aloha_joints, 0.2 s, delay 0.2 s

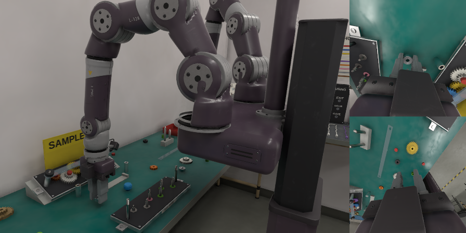R joints 30 23 12 135 1 10 25, 291 -320 176, 0 0 -100, -82 -57 0, 31. L joints 9 29 58 86 -1 7 82, 361 239 28, 0 0 -100, 100 0 0, 25. Torso joints 780. Base. Camera -172 703 450, 50 -83 -24, -85 -52 4
[0.163, 0.498, 1.019, 1.501, -0.019, 0.121, 1.431, 0.27, 0.522, 0.396, 0.214, 2.351, 0.009, 0.177, 0.429, 0.33, 0.780, 0.000, 0.000, 0.000]

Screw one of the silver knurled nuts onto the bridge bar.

[0.011, 0.322, 0.983, 1.635, -0.023, 0.198, 1.662, 0.21, 0.522, 0.397, 0.214, 2.349, 0.010, 0.178, 0.427, 0.33, 0.780, 0.000, 0.000, 0.000]
